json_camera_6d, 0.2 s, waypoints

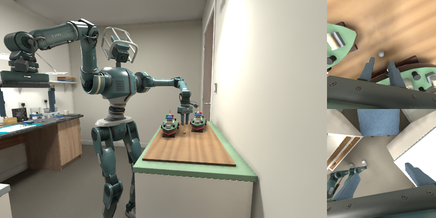R -436 4 485, 0 99 13, -62 10 -78, 110. L 151 101 1054, -1 99 14, -77 8 -63, 33. Base. Camera 330, 0 -99 -13
{"right": {"position": [-0.436, 0.004, 0.485], "rotation": [0.787, 0.077, -0.612, -0.617, 0.105, -0.780], "gripper": 0.110}, "left": {"position": [0.151, 0.101, 1.054], "rotation": [0.636, 0.114, -0.764, -0.772, 0.082, -0.630], "gripper": 0.033}, "base": [0.000, 0.000, 0.000]}

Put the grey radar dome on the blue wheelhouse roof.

{"right": {"position": [-0.436, 0.004, 0.484], "rotation": [0.787, 0.076, -0.612, -0.617, 0.104, -0.780], "gripper": 0.110}, "left": {"position": [0.153, 0.135, 1.057], "rotation": [0.601, 0.097, -0.793, -0.799, 0.081, -0.596], "gripper": 0.033}, "base": [0.000, 0.000, 0.000]}
